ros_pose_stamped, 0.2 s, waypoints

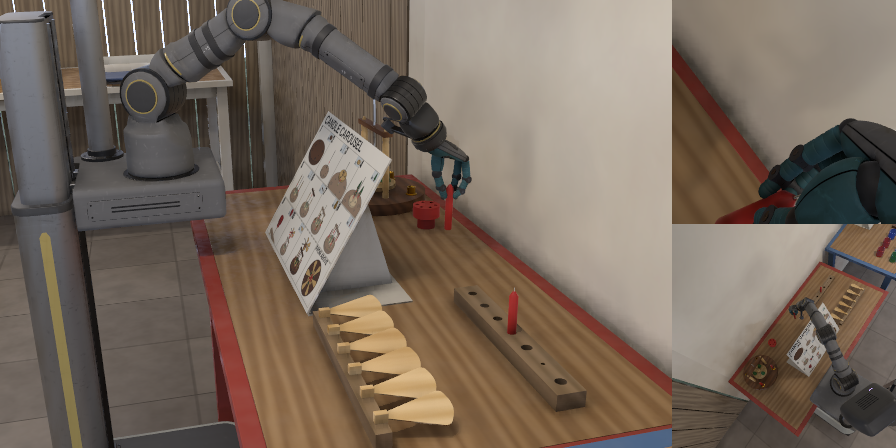R 580 -239 156, 0 0 -100, 99 16 0, 6, tips 13 29 105, 20 47 106, 6 49 105. Base. Camera 48 -1541 594, 22 92 -34, 97 -24 -2
pose: {position: {x: 0.5804, y: -0.2386, z: 0.1558}, orientation: {x: -0.648, y: -0.762, z: 0.001, w: 0.002}}
gripper: {position: 0.0060}
thumb: {thumb_x: 0.0130, thumb_y: 0.0294, thumb_z: 0.1046}
index: {index_x: 0.0202, index_y: 0.0469, index_z: 0.1056}
middle: {middle_x: 0.0055, middle_y: 0.0492, middle_z: 0.1051}
base: {forward: 0.0000, left: 0.0000, turn_left: 0.000}

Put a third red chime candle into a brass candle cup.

pose: {position: {x: 0.5804, y: -0.2393, z: 0.1557}, orientation: {x: -0.648, y: -0.762, z: 0.000, w: 0.003}}
gripper: {position: 0.0000}
thumb: {thumb_x: 0.0136, thumb_y: 0.0395, thumb_z: 0.1016}
index: {index_x: 0.0193, index_y: 0.0431, index_z: 0.1038}
middle: {middle_x: 0.0051, middle_y: 0.0432, middle_z: 0.1023}
base: {forward: 0.0008, left: 0.0224, turn_left: 0.000}
